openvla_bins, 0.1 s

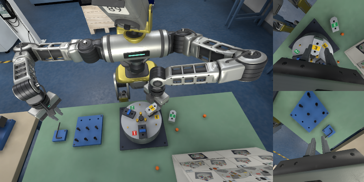R -373 117 653, 6 58 81, -44 75 -50, 20. L 90 68 679, 5 58 81, 63 62 -48, 42. Base. Camera 757, -6 -58 -81

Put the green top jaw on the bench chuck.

128 128 128 128 128 128 46 145 129 130 127 115 108 102 128 128 128
